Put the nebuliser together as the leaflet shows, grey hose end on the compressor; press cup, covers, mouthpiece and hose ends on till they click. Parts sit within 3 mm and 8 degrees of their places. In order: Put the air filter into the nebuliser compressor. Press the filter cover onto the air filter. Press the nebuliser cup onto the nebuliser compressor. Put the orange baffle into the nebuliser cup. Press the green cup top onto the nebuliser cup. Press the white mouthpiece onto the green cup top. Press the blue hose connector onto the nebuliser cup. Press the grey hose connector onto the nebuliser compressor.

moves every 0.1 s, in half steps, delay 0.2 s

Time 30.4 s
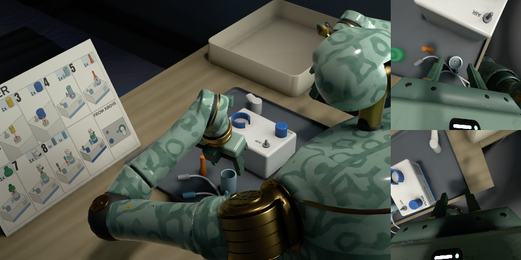C537 R574725590479594527579500561040e656687571 L515740540519594529584500445056e458716475

L504536501e498504491
L502524500e497502493
L500514500
hold
hold
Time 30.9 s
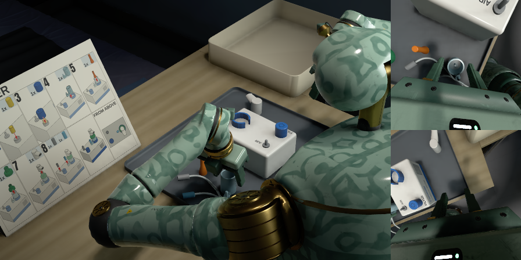C537 R574725590479594527579500561040e656687571 L516750540519594529584500445056e458719473

L500498498500500500460
L500498498500500500460
L500498500500500500460
L500500500500500500490
L500500498500500500490
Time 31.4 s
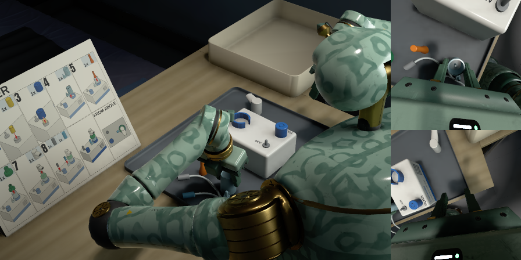C537 R574725590479594527579500561040e656687571 L515751540519594529584500445036e458719473

L500498498500500500490
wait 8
L505476503500498500500
L510452512500494500500
L513434523500486500500
L516424532500476500500
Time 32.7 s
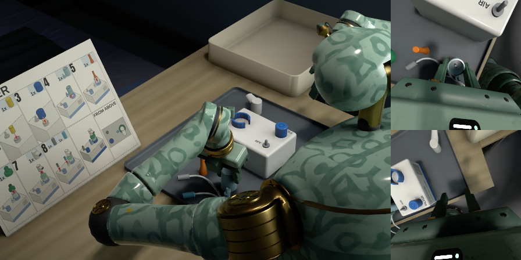C537 R574725590480594527579500561040e656687571 L516747541519594529584500446036e458718474

L517422536500468502500e517434557
L517424536500466502500e517422555
L515432536502466500500e519428547
L515442536502464500500e522436541
L515452536502464500500e527440536
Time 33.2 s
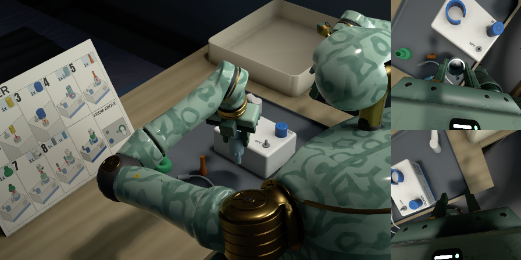C537 R574725590480594527579500561040e656687571 L520727550510594533595500470036e462702488

L515464536502466500500e530446533
L515478536502466500500e531456529
L515490536502466500500e535464530
L515500536502466500500e535470528
L513508533500464500500e535476526
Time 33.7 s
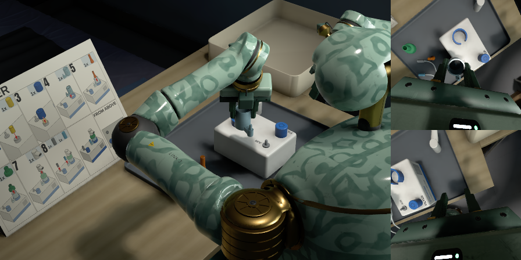C537 R574725590480594527579500561040e656687571 L524718560498594535600500503036e469687498

L513512533500466498500e536482524
L514514532502470500500e536490522
L510524521502478500500e525498516
L506530511502486500500e512502509
L501520504e503502503
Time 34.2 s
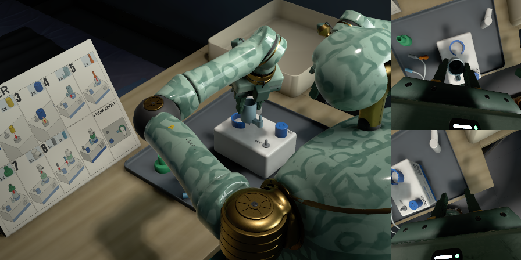C537 R574725590480594527579500561040e656687571 L528721570488594532594500534036e480681505

hold
hold
hold
L493500515
L486502530
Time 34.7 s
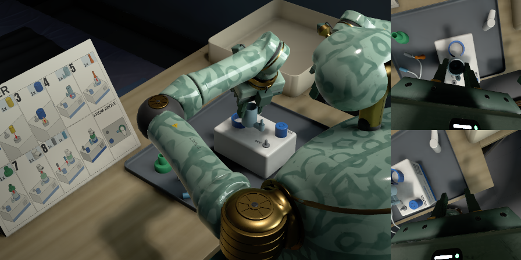C537 R574725590479594527579500561040e656687571 L529725571487594533593500538036e481681506

L482502535
L483502533500500500500
L489504522
L494506511
L497506503
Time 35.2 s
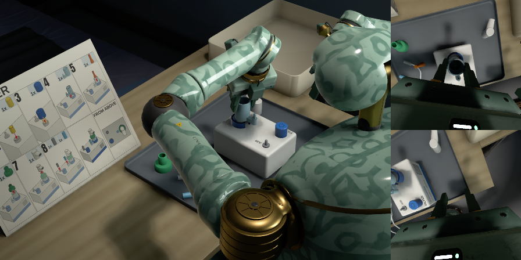C537 R574725590480594527579500561040e656687571 L525726579487594532593500538036e483682507

L500508500
L502510498
L502512498
hold
hold
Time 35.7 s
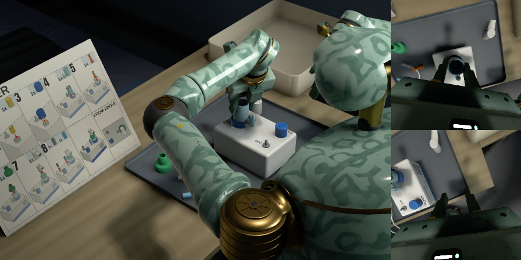C537 R574725590479594527579500561040e656687571 L524728580487594532593500538036e484683508

hold
L500506500
L500516500
L500520498
L500518498
L500520498
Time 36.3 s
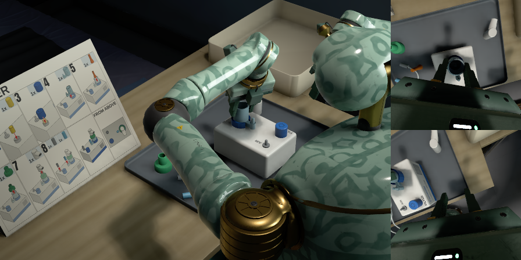C537 R574725590479594527579500561040e656687571 L524731580487594532593500538036e484685508

hold
hold
hold
L500506498
L500496498
L500494498
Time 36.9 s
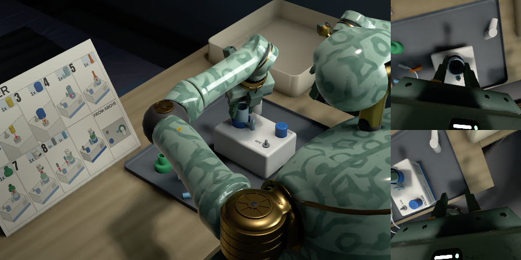C537 R574725590479594527579500561040e656687571 L524731580487594533593500538036e483685508

hold
hold
hold
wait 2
L500494498500500502518
hold
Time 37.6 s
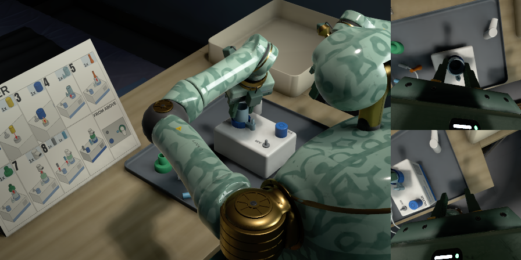C537 R574725590479594527579500561040e656687571 L524731580487594532593500538036e483685508

hold
hold
L500500498
L505490487
L512478472
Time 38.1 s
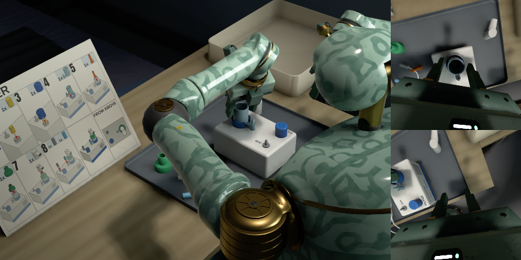C537 R574725590479594527579500561040e656687571 L524730580487594532593500538054e484685508

L513468460
L511462449498502500482
L489472445498508500500
L458490446500514500500
L435508451500520500500
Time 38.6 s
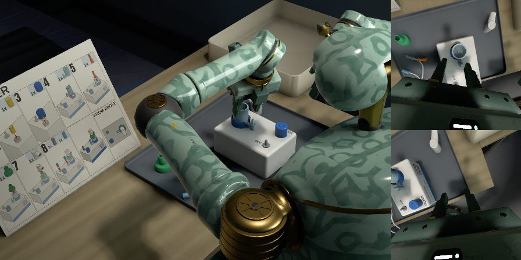C537 R574725590479594527579500561040e656687571 L526723570487594533593500536036e480680506

L423518457500524500500
L422526463500524500500e431534432
L425530466500522500500
L441538471500518500500
L463548480500512500500
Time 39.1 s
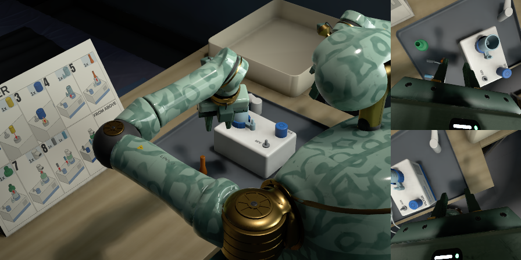C537 R574725590479594527579500561040e656687571 L508727558494593536599500517036e462684490

L484550490
L495544497
L498528498
hold
hold
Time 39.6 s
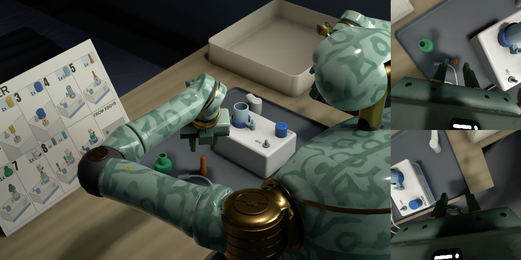C537 R574725590479594527579500561040e656687571 L500739555496593536600500510036e455692481

hold
L500514502
L500526502
L500528500
L502524500
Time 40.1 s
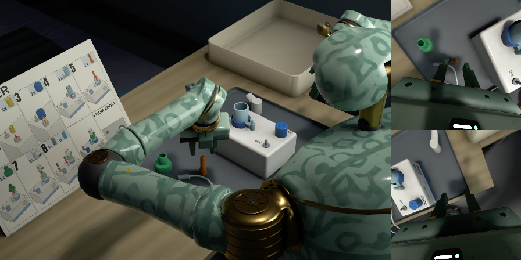C537 R574725590479594527579500561040e656687571 L500742555496593536599500510036e455694481

L502516498
L500508498
hold
L500500500
L500498500500502500464
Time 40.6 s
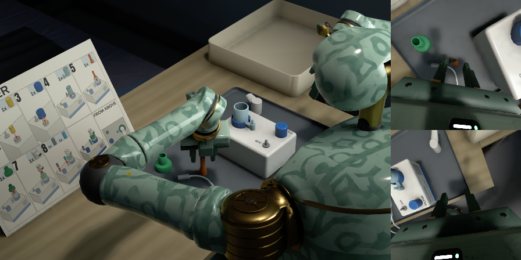C537 R574725590479594527579500561040e656687571 L500747555496593536599500510036e455697480

hold
hold
hold
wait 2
L500478498
L502452500
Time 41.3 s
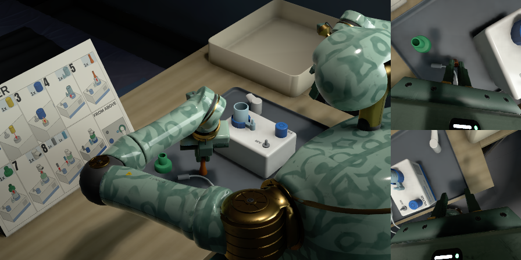C537 R574725590479594527579500561040e656687571 L500747555496593536600500509011e455697480

L509428504
L523418509498498500500
L541420517
L558426525500498500500
L568432529
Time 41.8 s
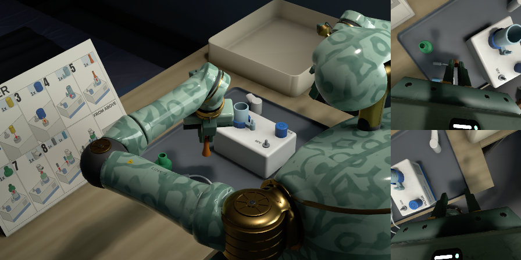C537 R574725590480594527579500561040e656687571 L504730557496593536599500510011e456689483

L571436531500496500500
L569442533
L560452535502498500500
L537476537
L515500536
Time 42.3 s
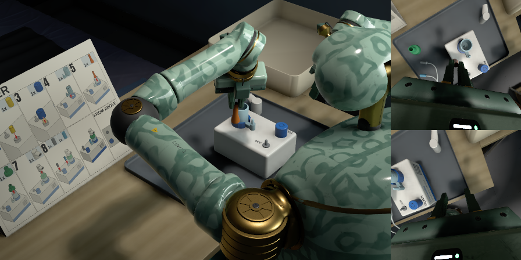C537 R574725590480594527579500561040e656687571 L522713565496594535599500512011e470676497

L503506523
hold
hold
hold
L496502518
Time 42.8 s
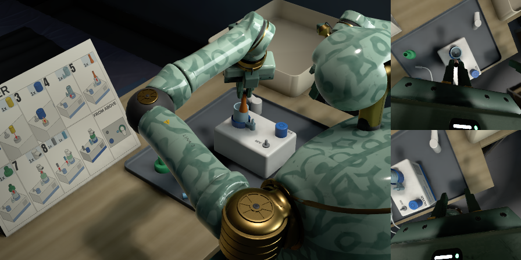C537 R574725590480594527579500561040e656687571 L525712572495593536599500513011e477674502

L494504536
L497510534
L499518524
L498522512
L500522502
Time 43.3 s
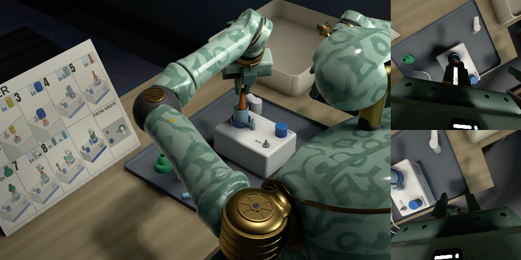C537 R574725590480594527579500561040e656687571 L525714578496593535599500513011e480675505

L500516498
L500512498
L500512498
L500512498
L500508498
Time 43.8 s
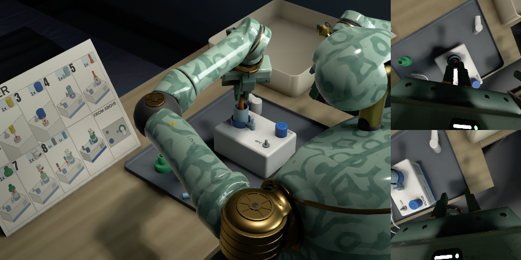C537 R574725590479594527579500561040e656687571 L524719579495593536599500513011e480679505

hold
hold
hold
L500508500
L500516498
L500514498
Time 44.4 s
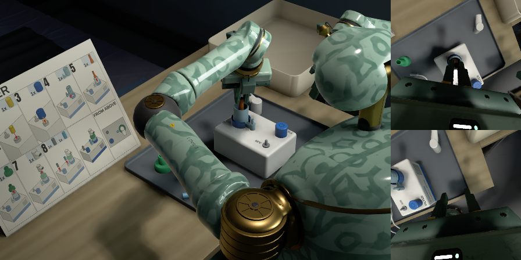C537 R574725590479594527579500561040e656687571 L524721579495593536599500513011e480680505

L500508498500500500518
hold
hold
hold
L500494498
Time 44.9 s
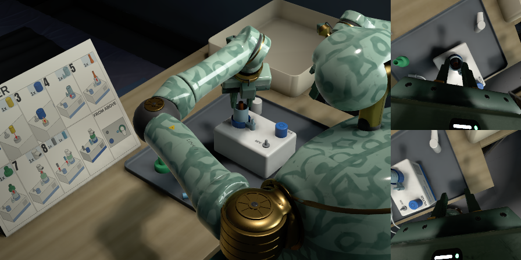C537 R574725590479594527579500561040e656687571 L524724579495593536599500513029e479682505

L501478496
L500460490500500500518
L489450483500498500500
L472456478
L448490475500496500500
L426526474500494500500e445530462
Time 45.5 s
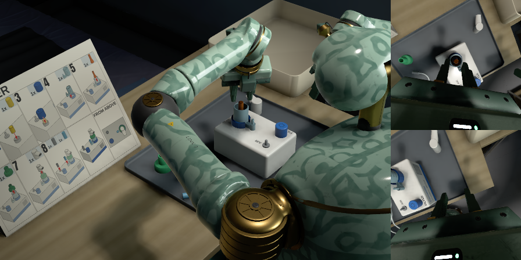C537 R574725590479594527579500561040e656687571 L524717577495593536599500513029e478677504

L416542474500492500500e444538457
L418544472500492500500
L420542471500494500500
L418544470500494500500
L416544472500492500500
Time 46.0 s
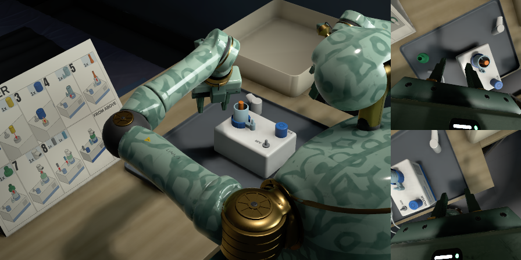C537 R574725590479594527579500561040e656687571 L504722570493593536598500519047e465682493

L418542472500492500500
L424544474500494500500
L433544478502494502500
L456542487
L481536492500498500500
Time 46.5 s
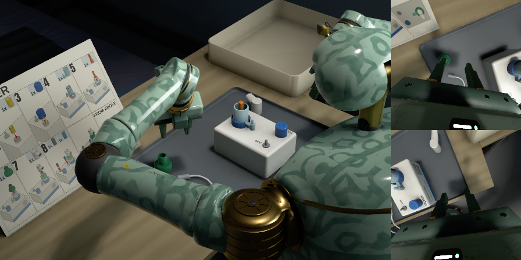C537 R574725590479594527579500561040e656687571 L482735563491593536597499525047e453690479

L495522497
hold
hold
hold
L502516500
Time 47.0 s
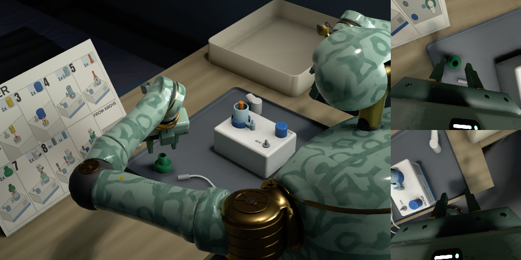C537 R574725590479594527579500561040e656687571 L475743561490593536596500527047e452695475

L500534500
L500538500
L500532500
L502522500
L500510498
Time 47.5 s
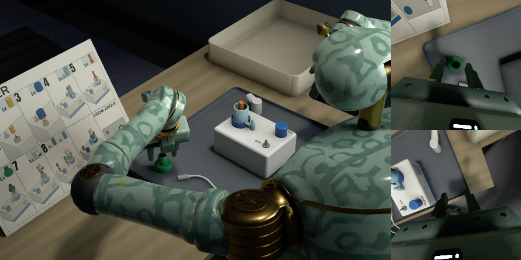C537 R574725590480594527579500561040e656687571 L475749561490593536596500527047e452698475

L500504498
hold
hold
L500498500500500500460
L500498500500500500460
L500498498500500500460
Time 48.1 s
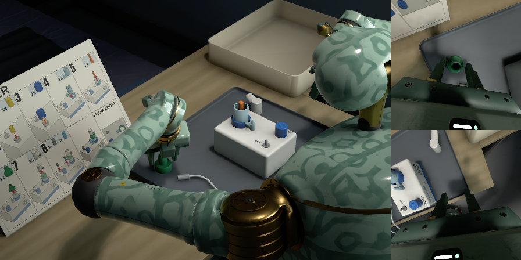C537 R574725590479594527579500561040e656687571 L475752561490593536596500527047e452700474

L500498498500500500480
hold
hold
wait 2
L506476499
L514452501500502500500
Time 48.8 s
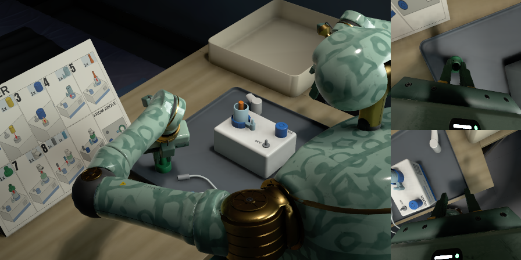C537 R574725590479594527579500561040e656687571 L475752561490593536596500527019e452700474

L538436504500504500500
L563432509500506500500
L578434510500506500500
L585438512500506500500
L587440512500506500500
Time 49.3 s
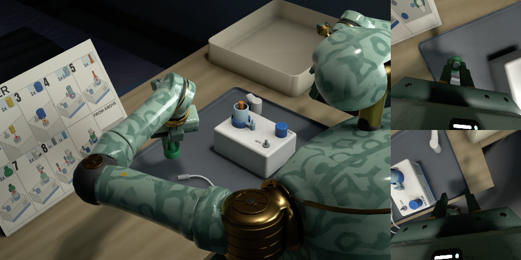C537 R574725590480594527579500561040e656687571 L483739562491593537597500524019e454693479

L588440510500508500500
L588440510500508500500
L587440512500508500500
L585442512500506500500
L580448511500506500500
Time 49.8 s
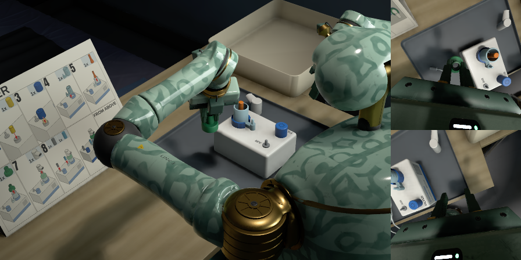C537 R574725590480594527579500561040e656687571 L507723566493593537598500518019e463683492

L558474508500506500500
L536500504
L516506501
hold
hold
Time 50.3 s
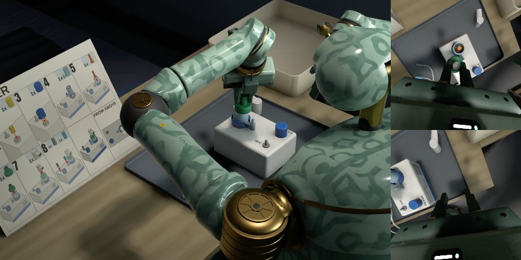C537 R574725590480594527579500561040e656687571 L525714568495593537599500513019e474675501

hold
L496500520
L494502540
L494502548
L496504546
